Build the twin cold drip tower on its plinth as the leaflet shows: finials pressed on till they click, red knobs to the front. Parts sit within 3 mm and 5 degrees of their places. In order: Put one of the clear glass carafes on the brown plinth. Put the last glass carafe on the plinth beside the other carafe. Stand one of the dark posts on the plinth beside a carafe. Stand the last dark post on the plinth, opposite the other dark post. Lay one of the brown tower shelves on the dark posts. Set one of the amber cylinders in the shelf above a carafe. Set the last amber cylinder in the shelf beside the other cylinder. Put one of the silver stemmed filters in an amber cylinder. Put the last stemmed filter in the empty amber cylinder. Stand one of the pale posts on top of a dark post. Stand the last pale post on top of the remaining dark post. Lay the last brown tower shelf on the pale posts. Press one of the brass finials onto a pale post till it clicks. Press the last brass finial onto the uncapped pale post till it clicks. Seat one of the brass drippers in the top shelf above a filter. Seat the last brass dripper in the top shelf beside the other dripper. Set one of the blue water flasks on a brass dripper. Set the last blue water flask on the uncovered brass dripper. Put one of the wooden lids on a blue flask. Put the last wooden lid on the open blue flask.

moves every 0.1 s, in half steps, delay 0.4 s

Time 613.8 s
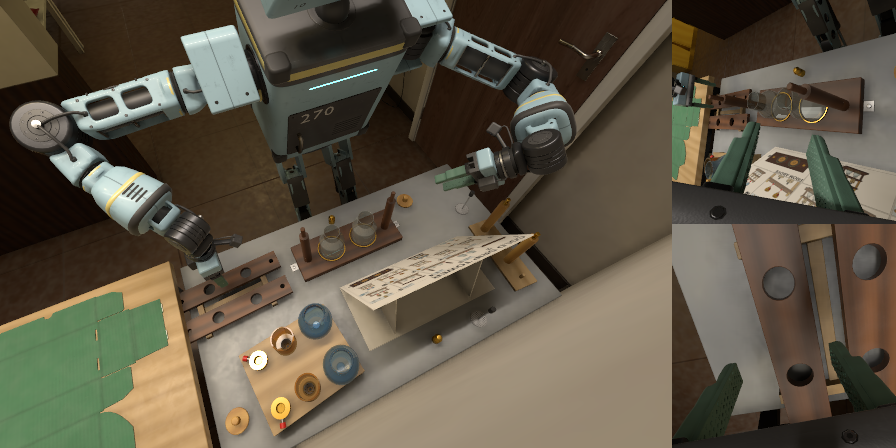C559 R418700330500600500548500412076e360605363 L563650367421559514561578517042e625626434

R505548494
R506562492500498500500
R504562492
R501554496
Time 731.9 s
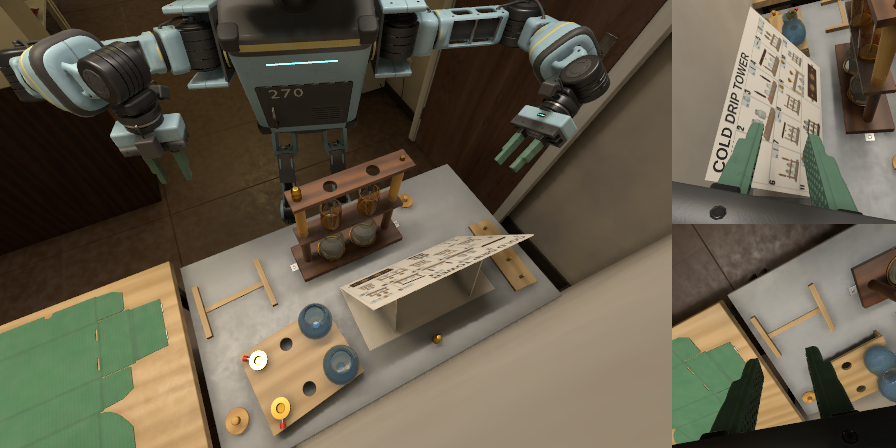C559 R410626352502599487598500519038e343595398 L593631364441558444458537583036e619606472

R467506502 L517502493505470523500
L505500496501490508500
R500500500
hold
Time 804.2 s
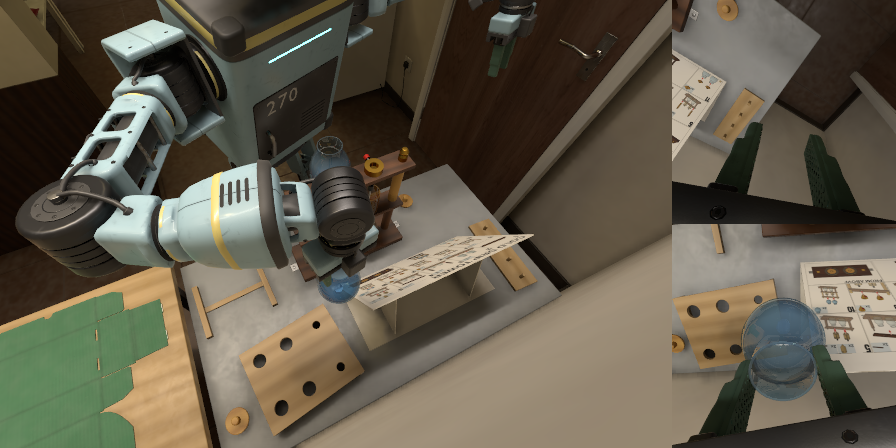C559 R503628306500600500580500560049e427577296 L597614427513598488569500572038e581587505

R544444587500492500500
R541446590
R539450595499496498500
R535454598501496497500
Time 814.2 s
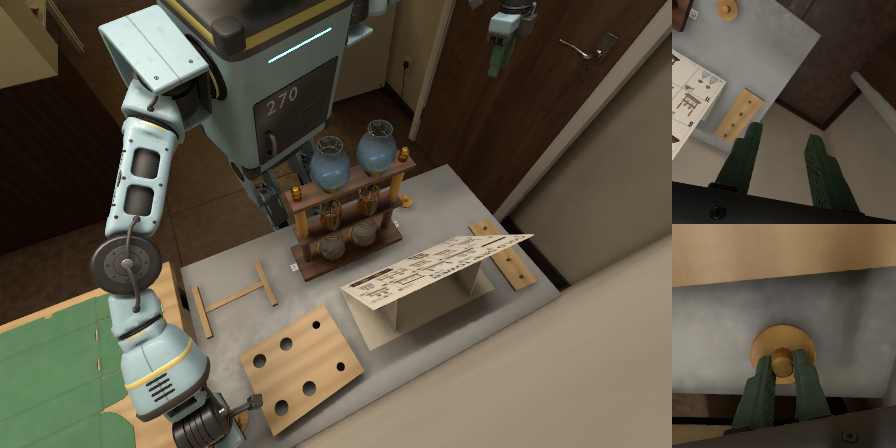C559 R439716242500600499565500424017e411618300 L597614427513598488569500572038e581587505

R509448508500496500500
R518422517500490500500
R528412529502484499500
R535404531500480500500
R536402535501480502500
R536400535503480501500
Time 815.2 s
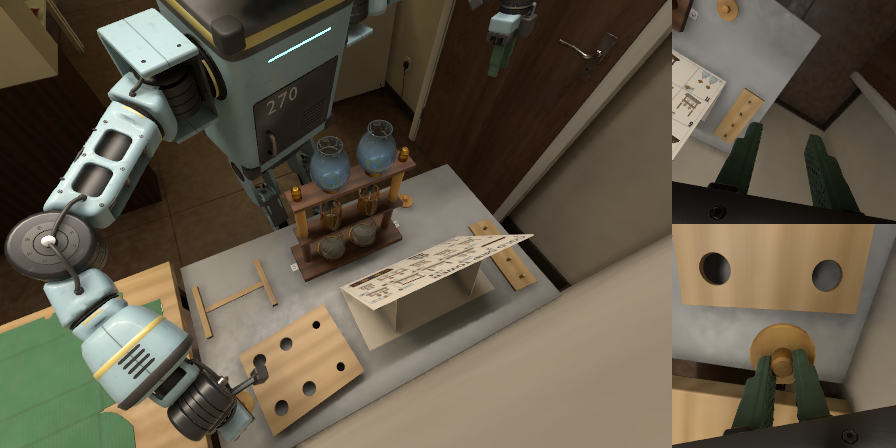C559 R449686251500600499578500438017e396598298 L597614427513598488569500572038e581587505

R538400534501480502500
R537400537503480501500
R538398534502480499500
R536402535500480500500
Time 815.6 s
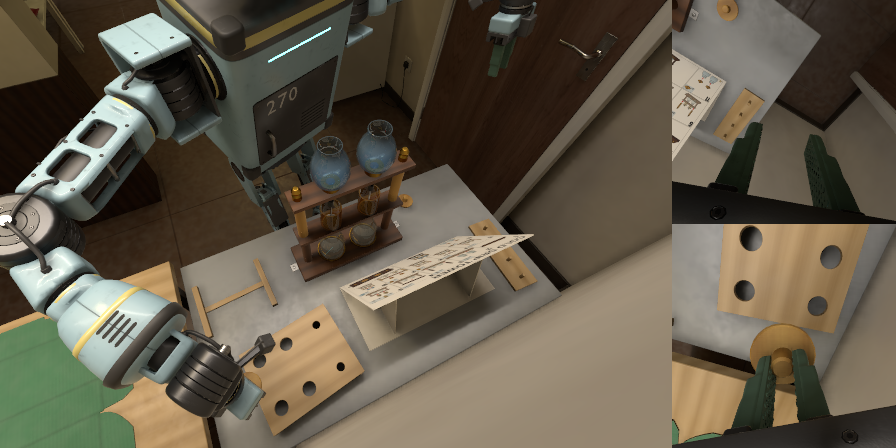C559 R457664258500600498587499450017e392590299 L597614427513598488569500572038e581587505

R536402535500478500500
R536402535502480499500e524464497
R538400534503480501500e529460497
R538400534501480502500e533460498
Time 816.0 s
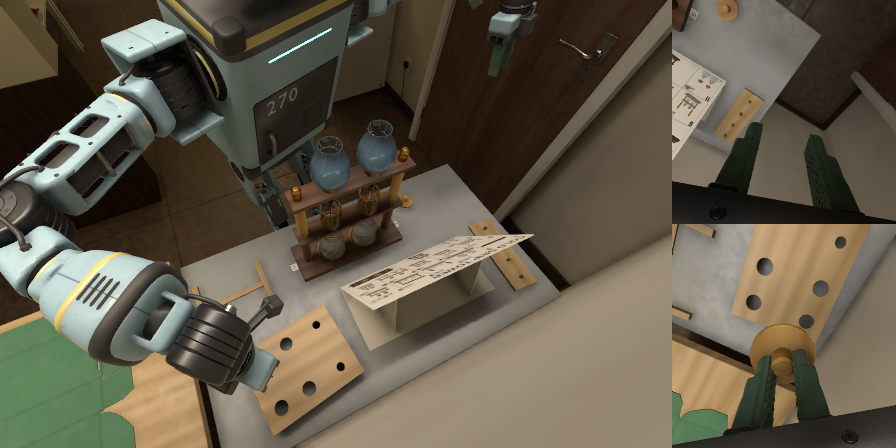C559 R464642266500600499593499464017e394585299 L597614427513598488569500572038e581587505

R536402535500480500500e534460500
R536402535500480500500
R536404535500480500500
R535408543500478500500
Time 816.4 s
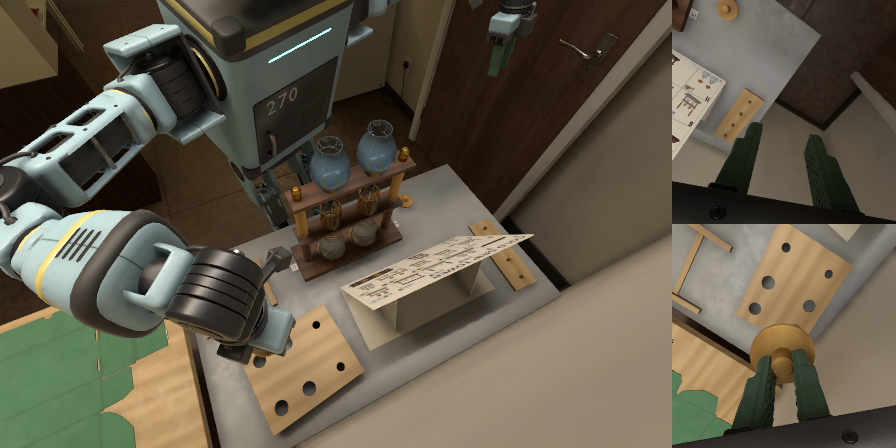C559 R472621273500600499598500478017e399577298 L597614427513598488569500572038e581587505

R535410556500476500500e536456507
R529428573500476500500e528444514
R524448589500476500500e517456514
R516470602500476500500e509472510
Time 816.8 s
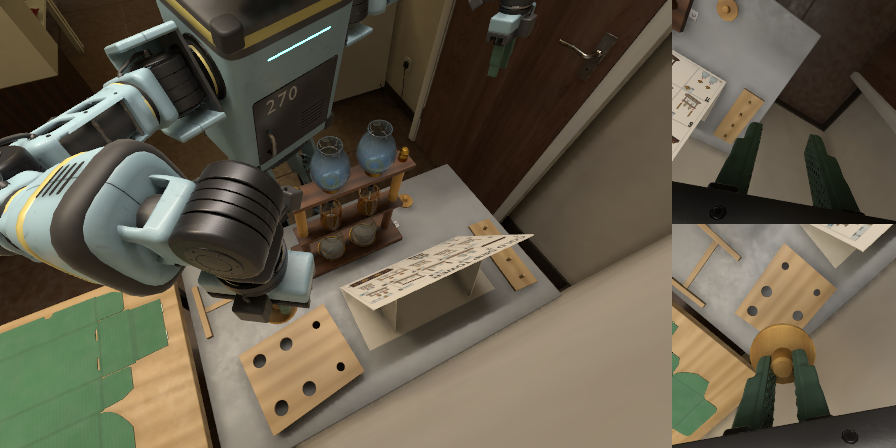C559 R480600282500600499600500494017e407568298 L597615427513598488569500572038e581587505

R509496608503476501500e506482506
R505510608502478499500
R504518610502480499500
R502522611502480499500
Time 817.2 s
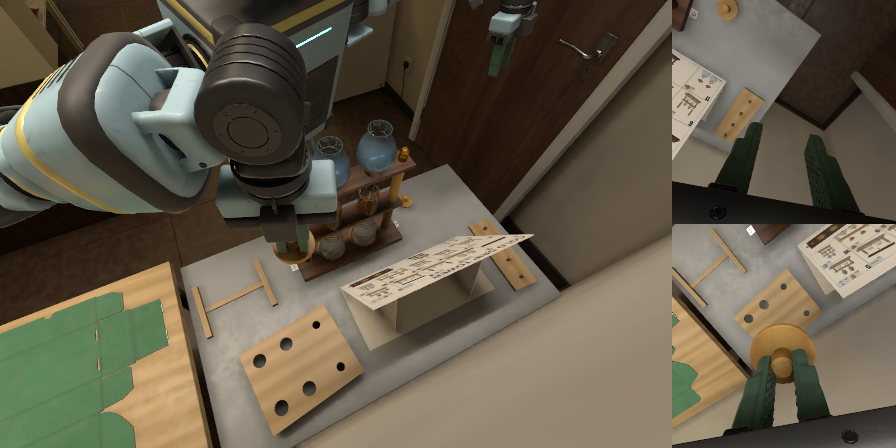C559 R485588300500600498599500512017e412559301 L597614427513598488569500572038e581587505

R502522611500480500500
R501522609502480499500
R500522607502480499500e535478510
R501520590502484499500e533476512
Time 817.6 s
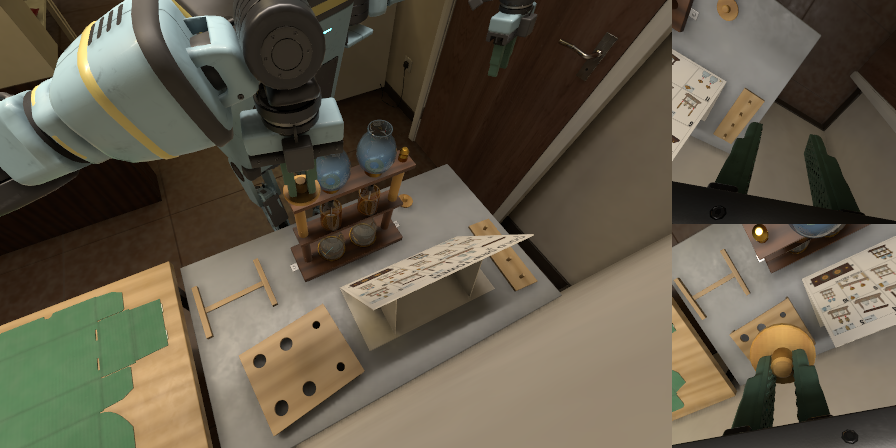C559 R486591324500600498596500528017e414557302 L597614427513598488569500572038e581587505

R501514569502488499500
R501508537
R499504511
hold
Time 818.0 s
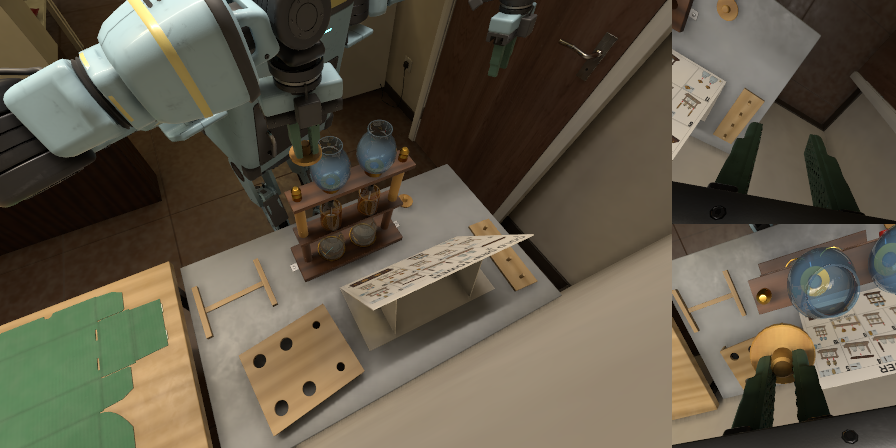C559 R485596345500600498591501541017e421552304 L597614427513598488569500572038e581587505

hold
R522502510
R542506520498498501500
R549510522
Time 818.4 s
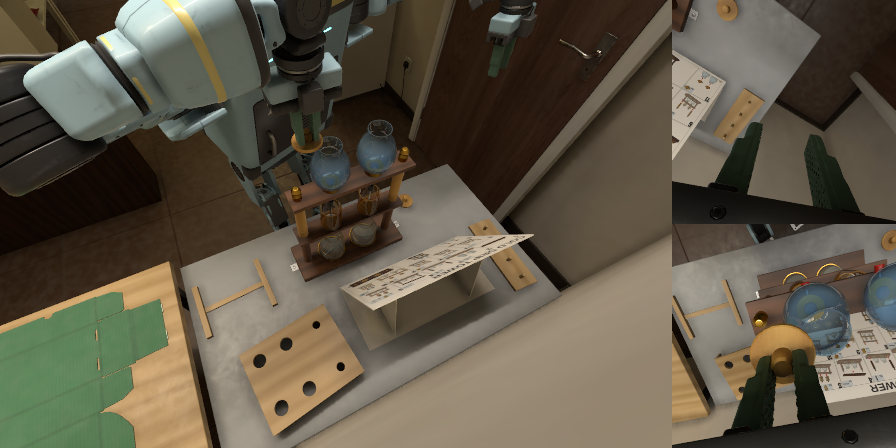C559 R485597350500600499590500543017e423551305 L597614427513598488569500572038e581587505

R541512518497500499500
R525516511
R508520504
R500522500
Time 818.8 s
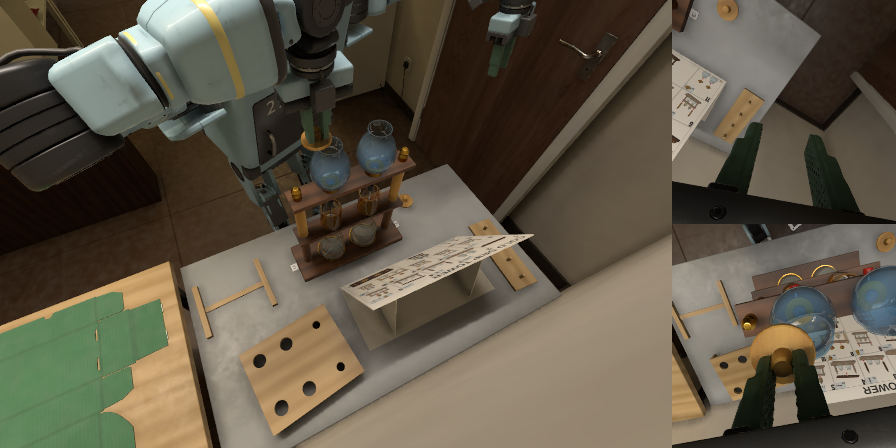C559 R492598353500600498590501544017e431550306 L597614427513598488569500572038e581587505

R500520500e497500499
Re501498502
R500502500
hold
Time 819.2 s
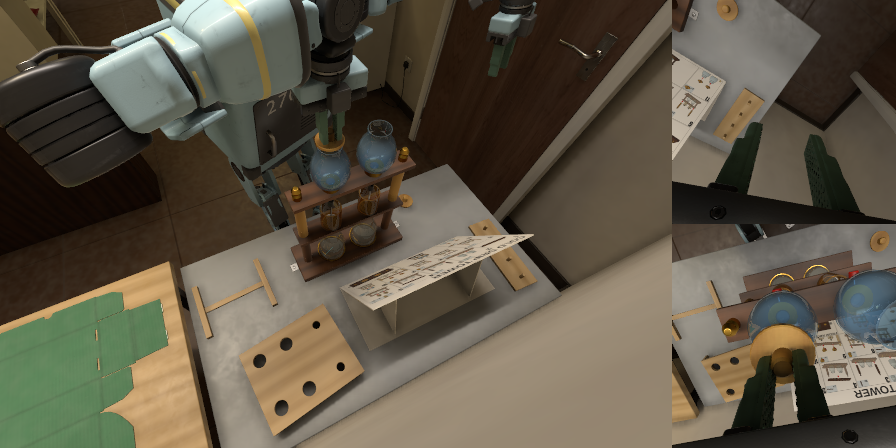C559 R495602355501600497590501544017e435551307 L597614427513598488569500572038e581587505

hold
R500500500500500500520
hold
hold
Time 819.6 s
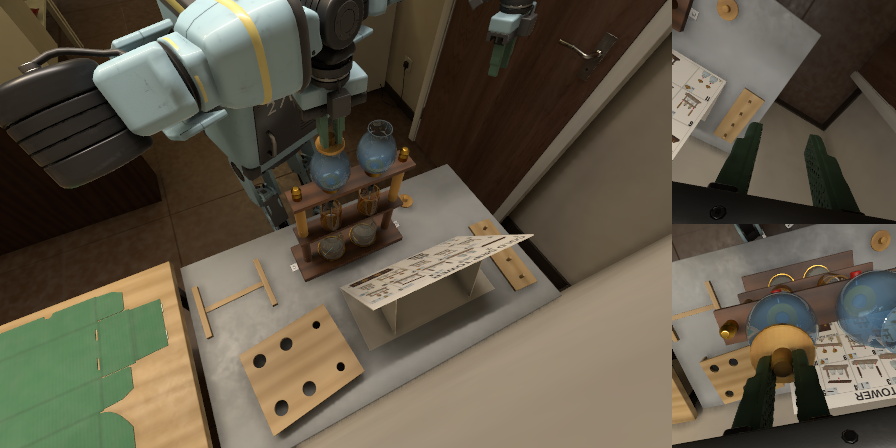C559 R495603355501600497590500544017e435551307 L597614427513598488569500572038e581587505

hold
hold
hold
R500472500 L489524493501504502506
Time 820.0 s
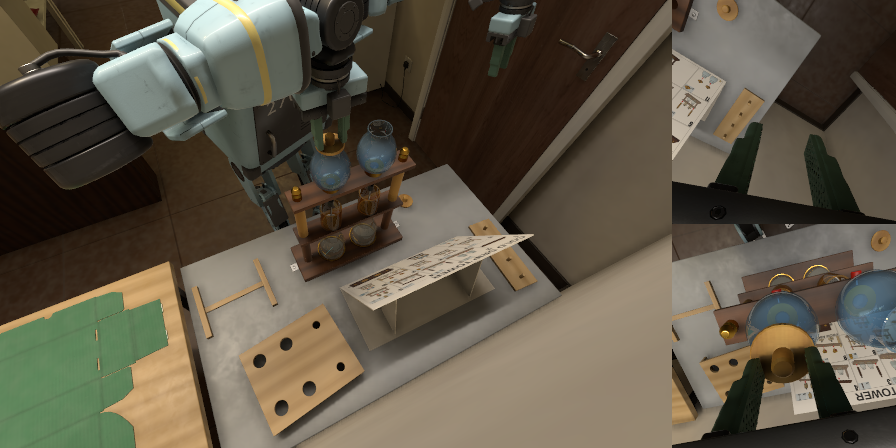C559 R495603355501600497590500544037e435551307 L597614427513598488569500572038e581587505

R499446498 L479552486501506502500
R494436487499496498500 L471574482503508501500
R485446471497490499500 L466584479505510503500
R474478443496488499500e449508485 L461592477505510503500
R462516420495488497500e431532474 L460594475503510503500e507518481
R454534410495488497500e418548467 L460594475503510503500
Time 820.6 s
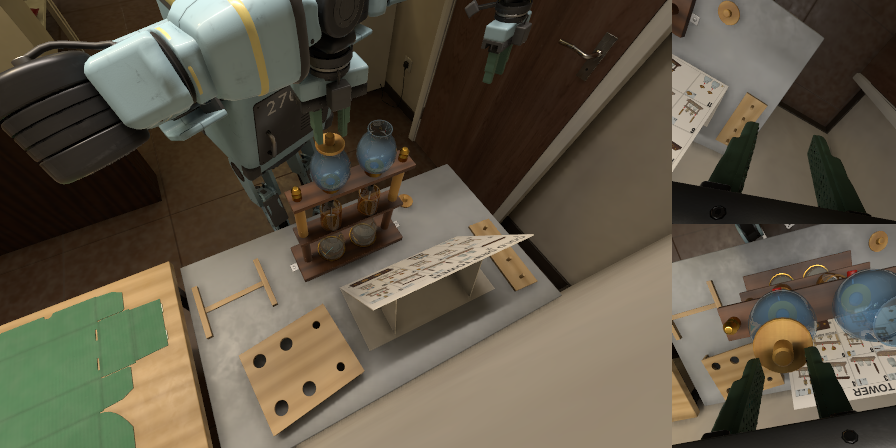C559 R495596355501600497590500544037e433548308 L594622425512599488571500570044e581589505

R454536408495488497500e420554473 L460590475503510503500e508516487
R457536411495488497500e422554481 L461592477505510503500e510530465
R458532413494488495500e419548490 L465588475505510503500
R455540411496488499500 L461600477506510505500
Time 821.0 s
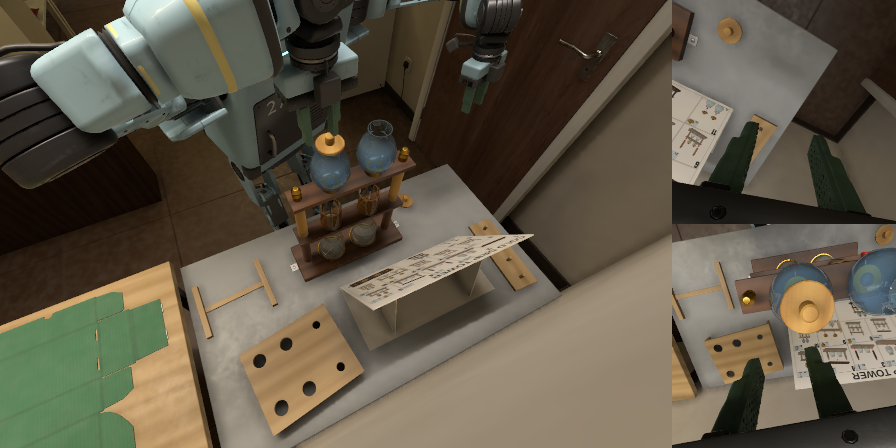C559 R489594341503600495585500552037e420554303 L586642420509599491577499564044e583594501

R455532411495488497500 L463590476503510503500
R457536411495488497500 L462592479503510503500
R457536411495488497500 L461592477503510503500
R456534413495488497500 L461592477503510503500
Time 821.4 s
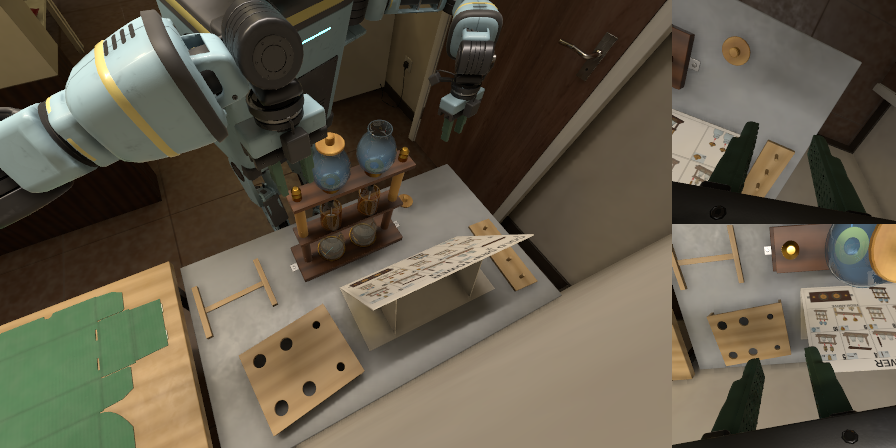C559 R479601322506599492580499560037e403566300 L577662415505600494581499558044e585601493

R458532415495488497500 L461592477503510503500
R464528427495490497500 L461594477505510503500e494546449
R473522448497492497500 L464590478504510501500e492544450
R487512473497496499500 L471572482503510501500
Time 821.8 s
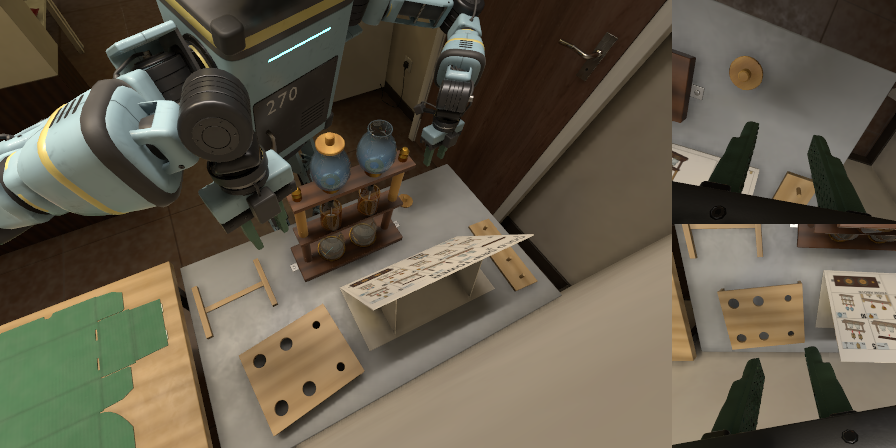C559 R470609303509599490574500567037e389576301 L569681410502600496586500552044e585612484

R495504491 L477554486
L489528491500502500500
L496510499500502500500
L500500500
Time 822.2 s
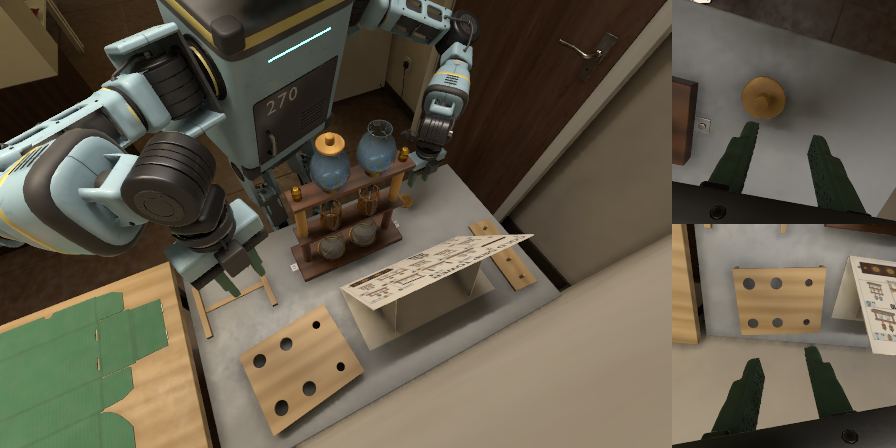C559 R463614289513599489570499572037e382581304 L560701405500600500589500545044e583622474

hold
L500502500
L496514499
L489528499500498500500
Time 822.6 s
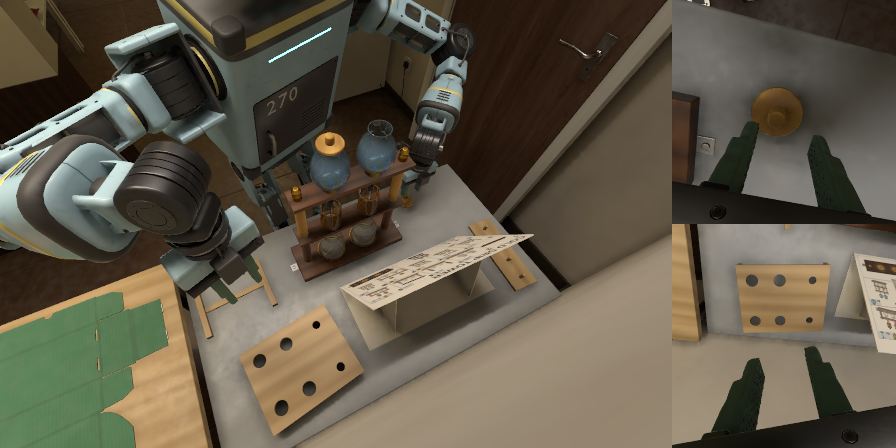C559 R463614288512599488570500572037e382581304 L558706404500600500590500543044e582624472

L487538500
L493540498
L497534499
L500526500
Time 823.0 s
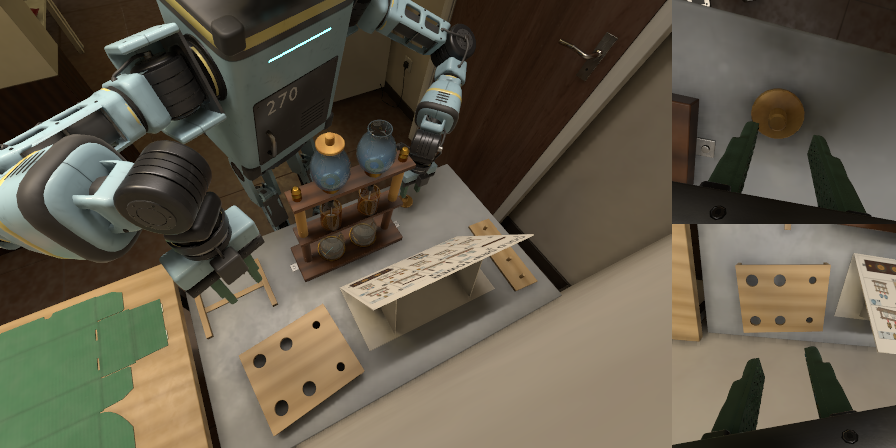C559 R463614288512599488570500572037e382581304 L557709404500600500590500543044e582626471

L500514500
hold
L500500500
L500500500500500500460
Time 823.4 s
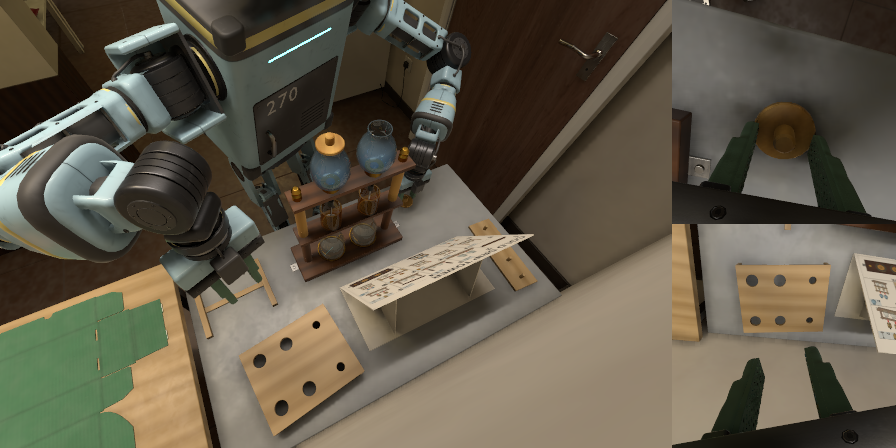C559 R463614288512599488570500572037e382581304 L556716404500600500590500544044e580629470

L500500500501500502460
L500500500501500502460
L500500500500500500472
hold
hold
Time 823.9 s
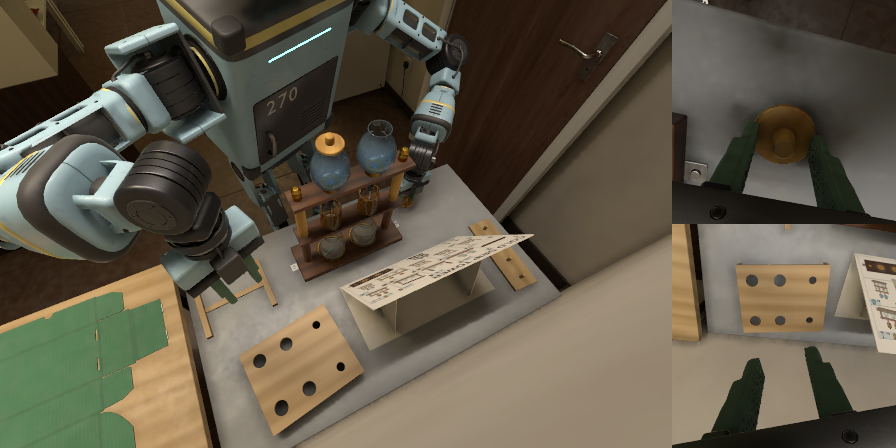C559 R463614288512599488570500572037e382581304 L556717404499600500590501544029e580630470

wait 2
L499476498
L497450499
L497422497e518462505
L494408495e520456502
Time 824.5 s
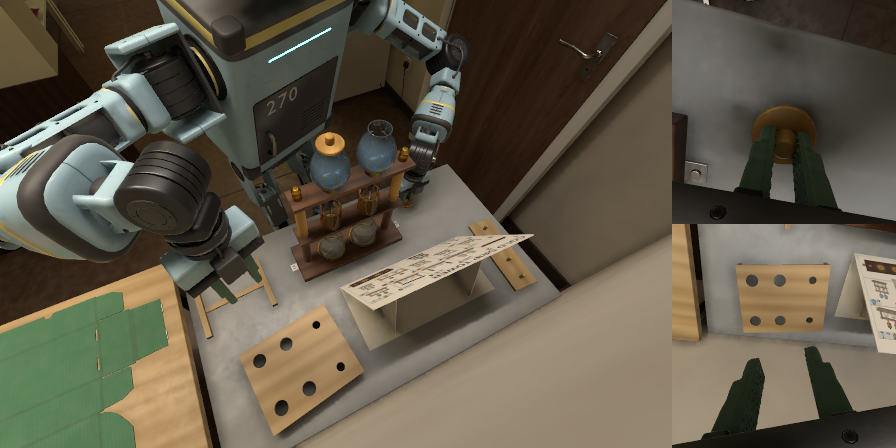C559 R463614288512599488570500572037e382581304 L556717404499600500590501544017e580630470

L493396492e518456503
L493394492e517456501
L494392494
L494394494
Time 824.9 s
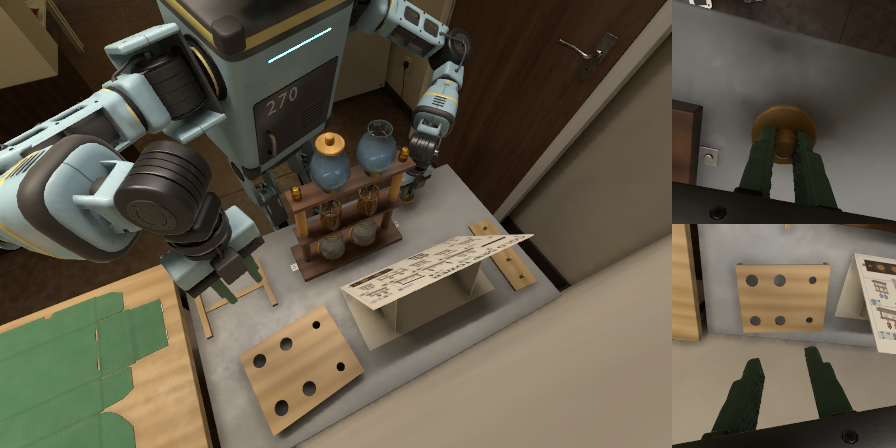C559 R463614288512599488570500572037e382581304 L555705403500600499590500544017e583623471

L491392492
L491394492
L491394492500502500500e510450486
L491394492e510448484
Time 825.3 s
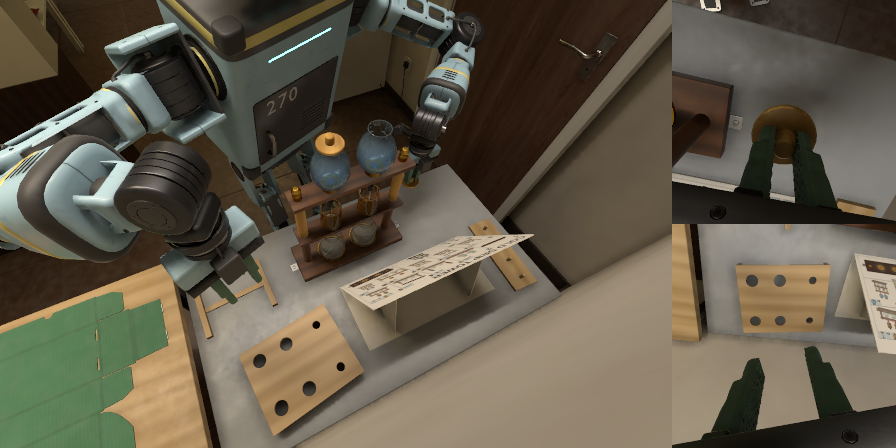C559 R463614288512599488570500572037e382581304 L554682402500600500590500544017e586613471

L491392492e508448481
L494394494
L494392494
L491392492
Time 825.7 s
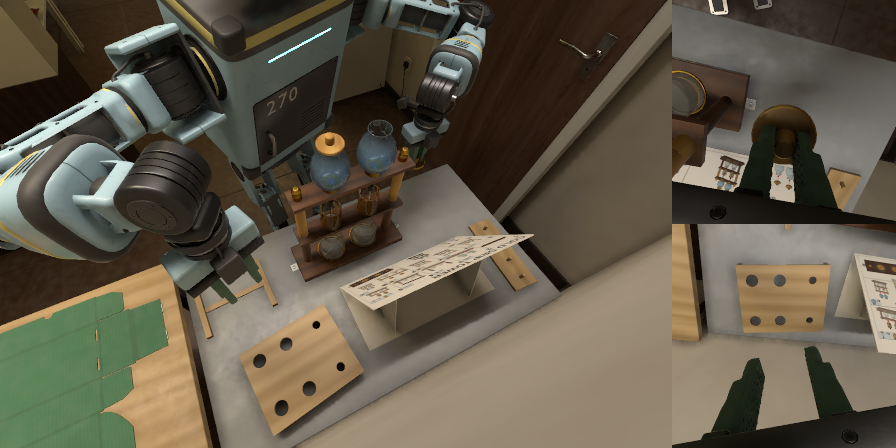C559 R463614288512599488570500572037e382581304 L553659400500600499590500543017e588603468

L491392492500500500500e498430482
L493394492e496416487
L491394492e491408490
L488398489e484406488
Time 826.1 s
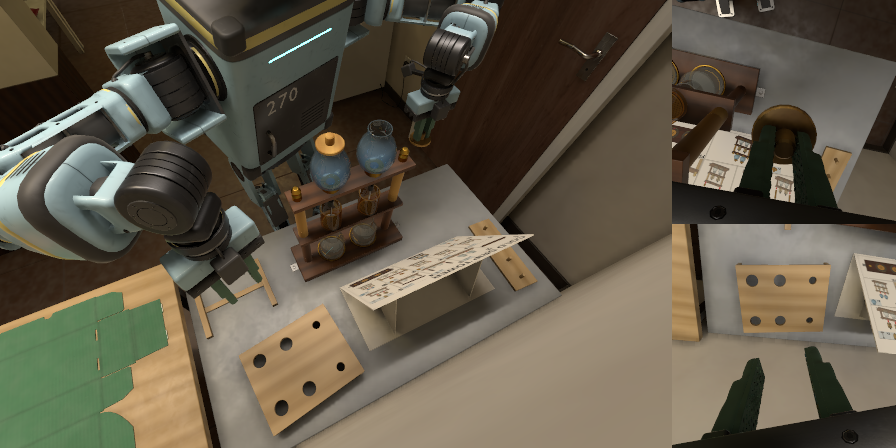C559 R463614288512599488570500572037e382581304 L551635398500600500590500543017e589592464

L478398476e478408476
L464412461e470414459
L448438443e467428441
L436460430498500501500e461446424
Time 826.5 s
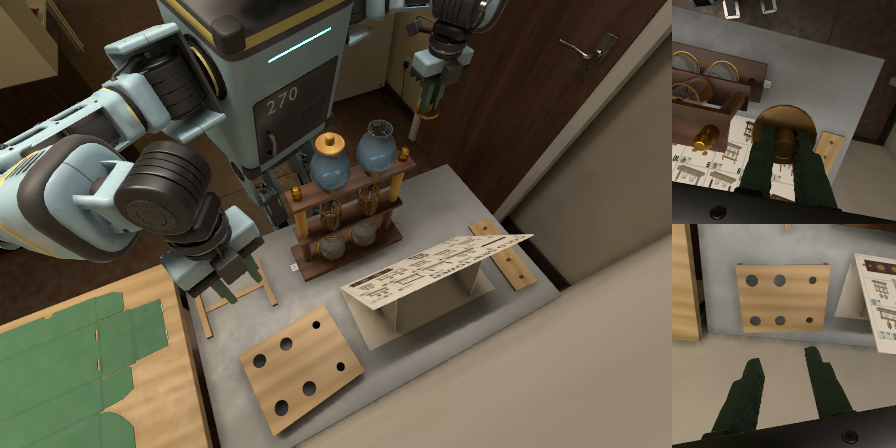C559 R463614288512599488570500572037e382581304 L550613397500600500590500544017e587573461

L432490425
L431506423
L443516434
L458510453
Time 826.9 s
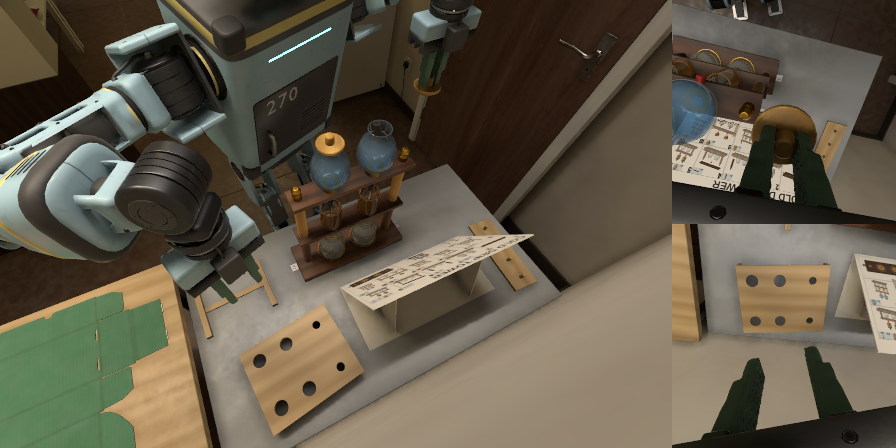C559 R463614288512599488570500572037e382581304 L541596387500600500590500544017e580558448

L478506476
hold
hold
hold
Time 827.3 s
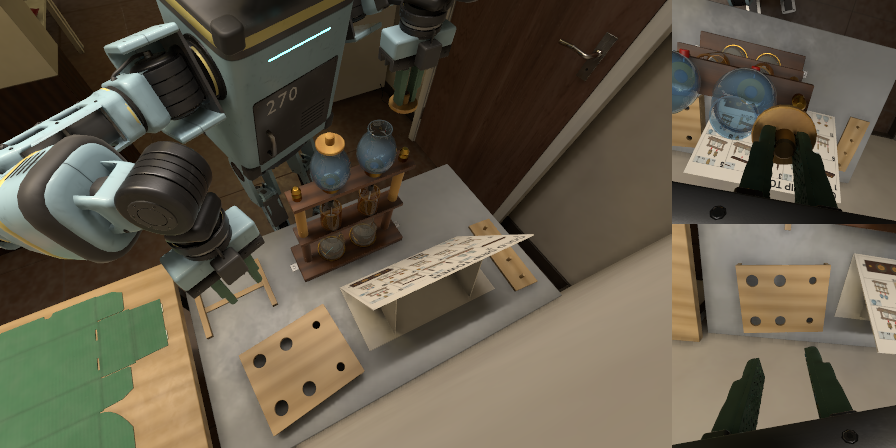C559 R463614288512599488570500572037e382581304 L528597372500600500590500544017e572556432

L482506491
L465512484
L465516484
L477518488
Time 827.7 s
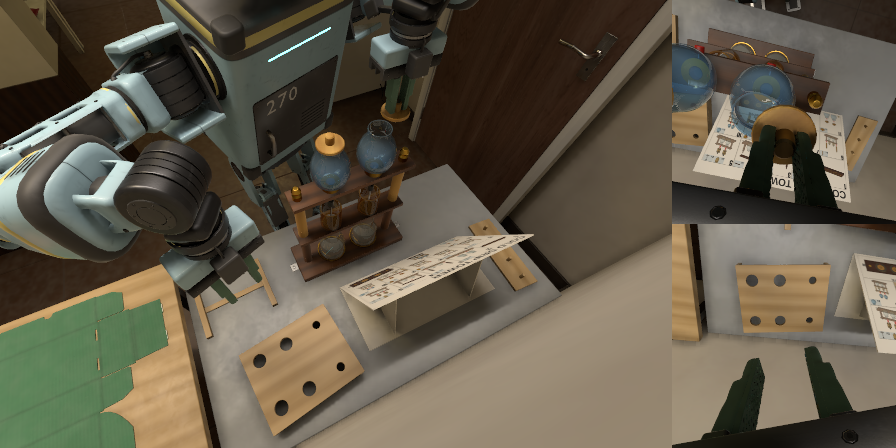C559 R463614289512599488570500572037e382581304 L526597370500600499590500544017e572556431

L490518495500500500500
L497518499e499500498
L500518500
L500516500
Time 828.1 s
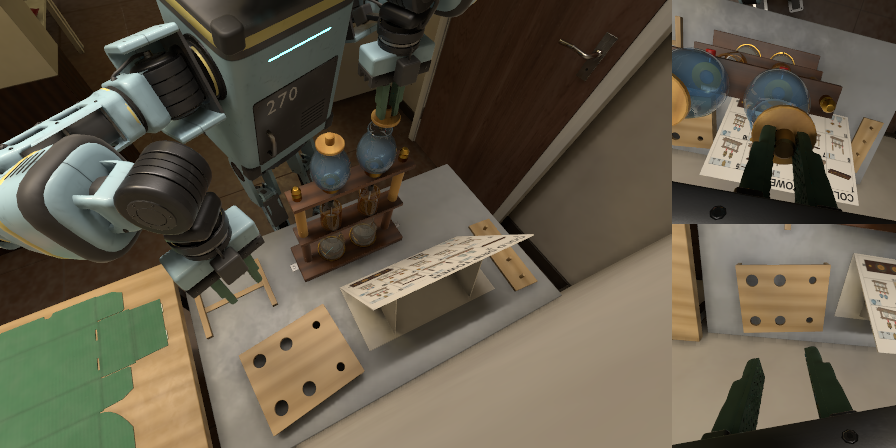C559 R463614288512599488570500572037e382581304 L520600367500600499590500544017e569556426

hold
hold
L500502500
hold
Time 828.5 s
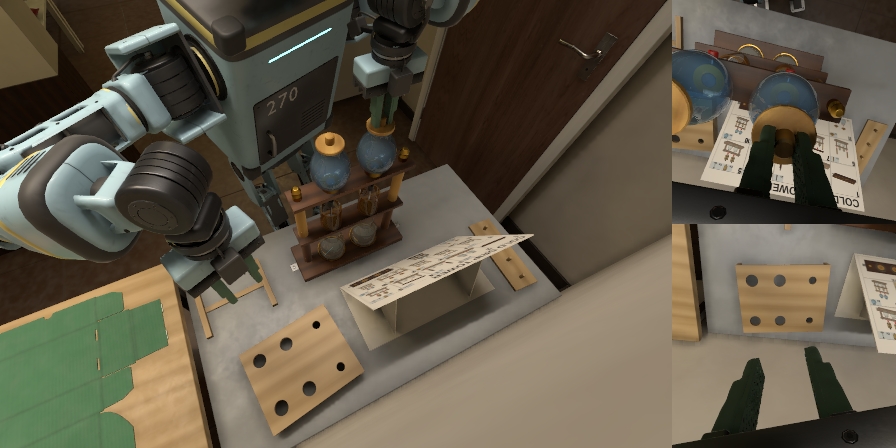C559 R463614288512599488570500572037e382581304 L519604367500600499590500543017e569557426

L500502500500500500520
hold
L500500500
hold
L500498500
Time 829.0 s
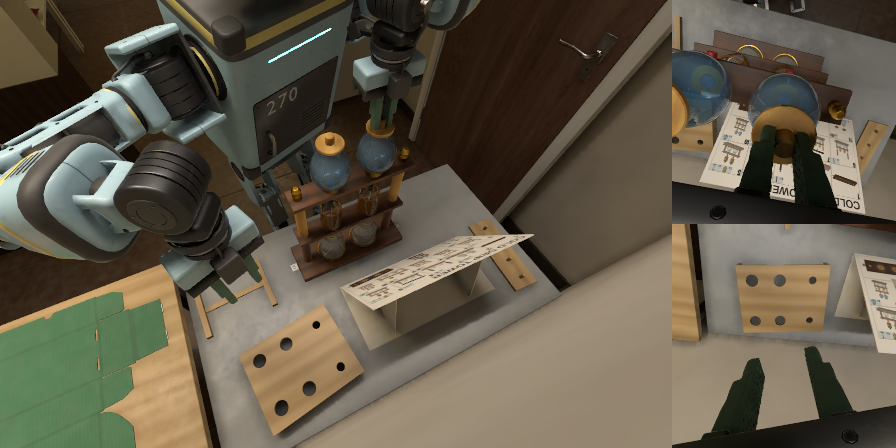C559 R463614288512599488570500572037e382581304 L519605367500600499590500543017e569557426

hold
hold
hold
hold
L501474502
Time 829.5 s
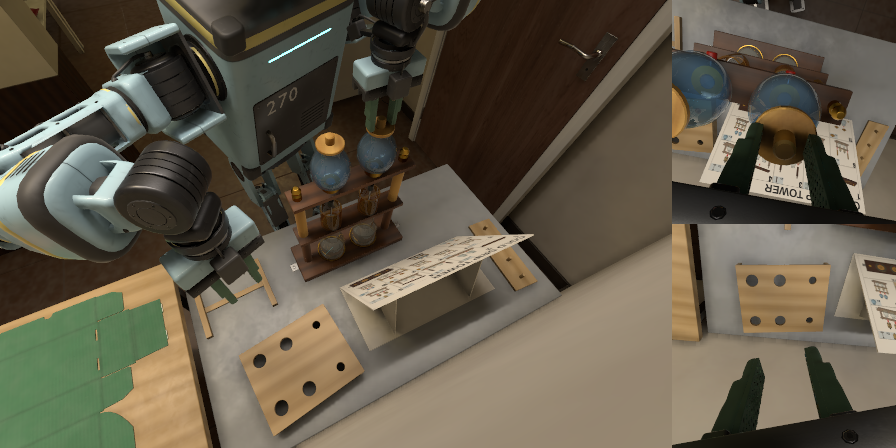C559 R463614288512599488570500572037e382581304 L519605367500600499590500543037e569557426

L502450506500504500500
L505440517497520499500
R500500500 L511444528495538497500
L517452541493552498500
L520462550494560500500
L523474558494564500500e534512554
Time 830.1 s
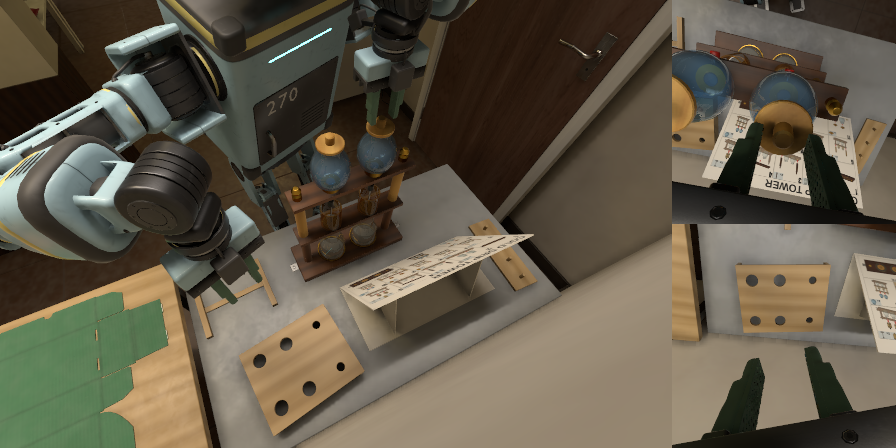C559 R463614288512599488570500572037e382581304 L520598368500600499591500541037e569554428

L524484562492562501500e534514561
L524488564492560501500e531506572
Re500496500 L524490564494560502500e529512571
L522490556494556502500e525520557
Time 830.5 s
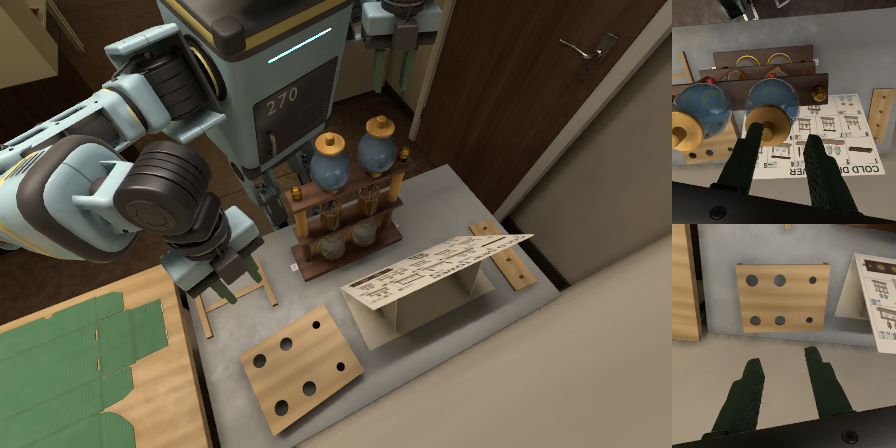C559 R463614288512599488570500572037e382581304 L523588377499600494600501502037e574555437

L516490545494546502500
L510498526498526501500
L503498510500510500500
hold
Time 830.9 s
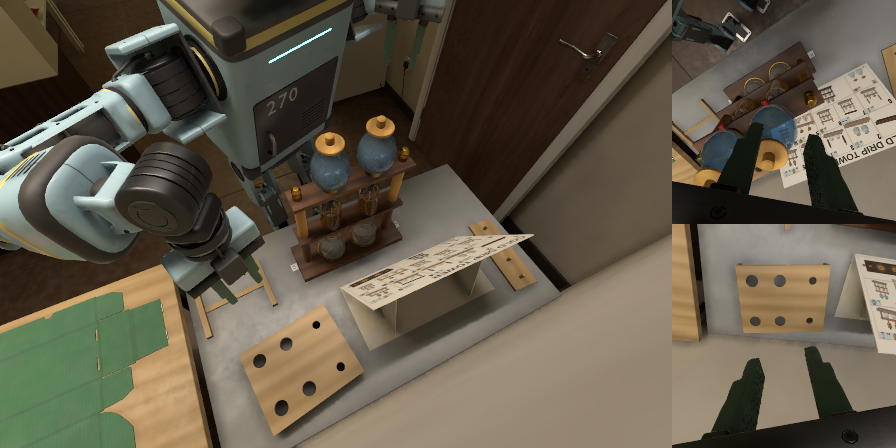C559 R463614288512599488570500572037e382580304 L528585391494599489591500458037e581558452

hold
hold
hold
hold
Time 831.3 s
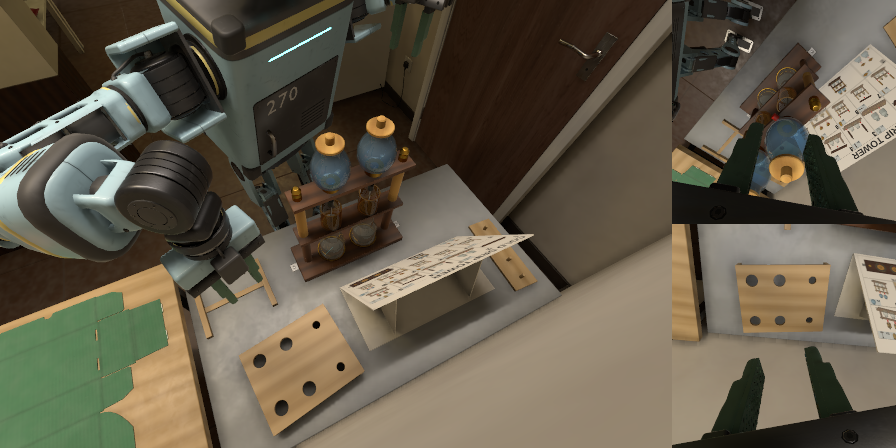C559 R463614288512599488570500572037e382580304 L530584395492599488582500443037e582560455

hold
hold
hold
hold
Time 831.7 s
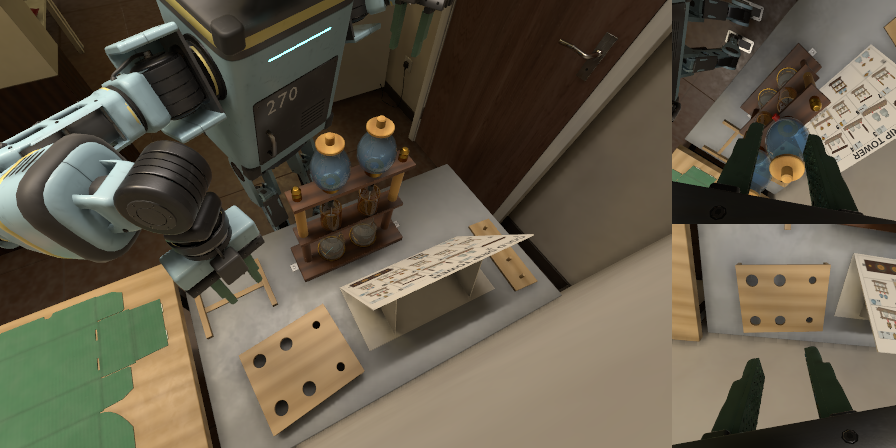C559 R463614288512599488570500572037e382580304 L530584395492599488582500443037e582560454

hold
hold
hold
hold
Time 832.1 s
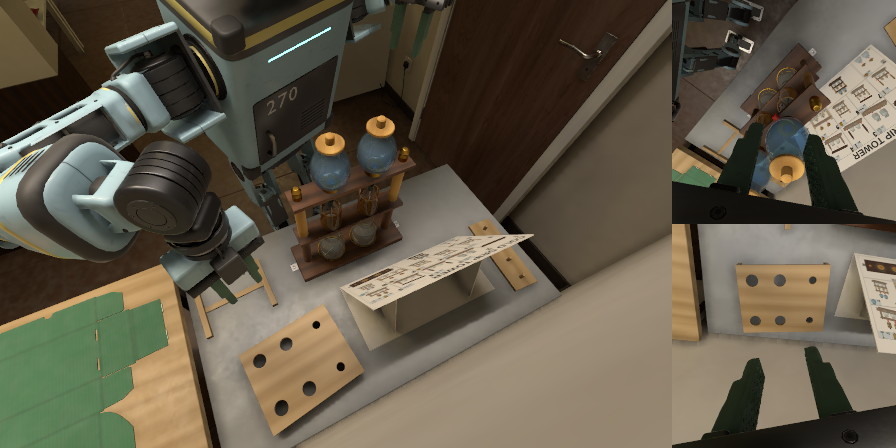C559 R463614288512599488570500572037e382580304 L530584395492599488583500444037e582560454

done
